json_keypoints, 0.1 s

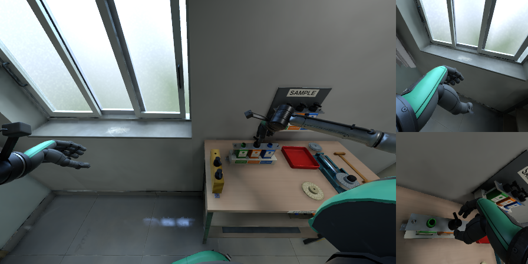R 459 -445 164, 0 0 -100, 78 -63 0, 38, tips 15 20 124, 24 74 125, 7 74 125, -10 40 66, -21 39 59. L 467 254 253, 25 -51 -82, -91 -42 -1, 64, tips 15 -7 124, 21 -86 125, 4 -86 126, -12 -87 121, -28 -89 109. Base. Camera 102 -24 600, 72 -22 -65, -28 -96 1
{"right": {"points": [458.7, -445.5, 284.1, 435.9, -427.2, 164.1, 481.4, -463.8, 164.0], "thumb": [15.1, 20.5, 124.2], "index": [23.8, 73.9, 125.3], "middle": [6.6, 73.9, 125.2], "ring": [-10.0, 40.1, 66.0], "little": [-21.4, 38.8, 59.3]}, "left": {"points": [437.4, 315.9, 351.9, 429.0, 236.5, 253.0, 505.1, 271.8, 253.8], "thumb": [15.4, -7.4, 124.4], "index": [21.4, -86.3, 125.3], "middle": [3.9, -86.3, 125.6], "ring": [-12.3, -86.8, 121.3], "little": [-27.6, -89.0, 109.3]}, "base": [0.0, 0.0, 0.000]}

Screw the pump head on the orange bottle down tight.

{"right": {"points": [458.3, -444.3, 260.7, 435.6, -426.0, 140.5, 482.7, -463.1, 141.0], "thumb": [15.2, 19.3, 124.3], "index": [23.8, 74.0, 125.3], "middle": [6.6, 74.8, 124.8], "ring": [-10.3, 40.2, 66.5], "little": [-21.1, 38.8, 59.1]}, "left": {"points": [437.1, 315.9, 352.1, 428.7, 236.5, 253.1, 504.9, 271.9, 254.0], "thumb": [15.5, -7.3, 124.4], "index": [21.3, -86.5, 125.3], "middle": [3.9, -86.5, 125.6], "ring": [-12.2, -86.1, 121.2], "little": [-27.5, -89.1, 109.6]}}
